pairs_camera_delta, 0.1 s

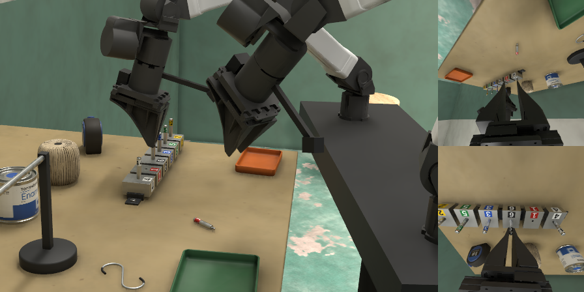R -125 -10 1233, -29 90 33, -21 28 -94, 7. L 27 2 998, -48 58 65, -69 20 -69, 24. Camera 461, 4 -95 -32

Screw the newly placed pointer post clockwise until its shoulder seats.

R: position x=+0 y=+0 z=+1 rotation rx=-2.4 ry=+23.2 rz=+7.7 grip=-7 | L: position x=+0 y=+0 z=+0
